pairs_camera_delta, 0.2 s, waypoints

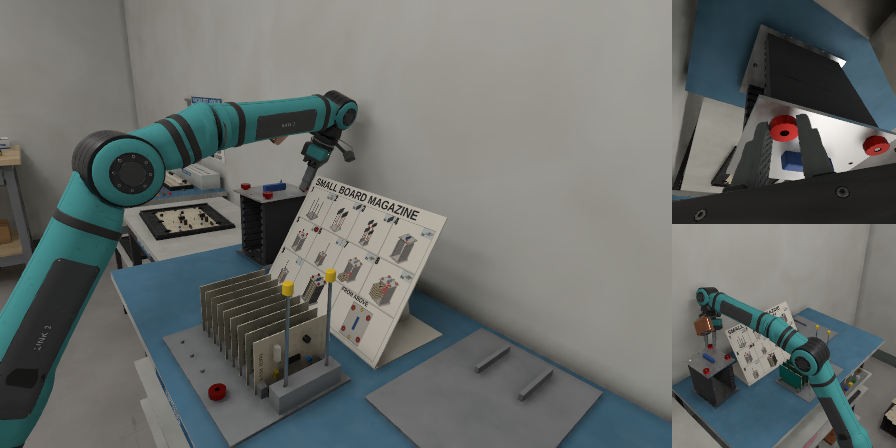R -87 -112 1079, -41 84 36, -20 30 -93, 25. Base. Camera 463, 4 -95 -32

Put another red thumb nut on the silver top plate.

position x=+0 y=+0 z=+0 rotation rx=+0.0 ry=-0.5 rz=-0.1 grip=+15
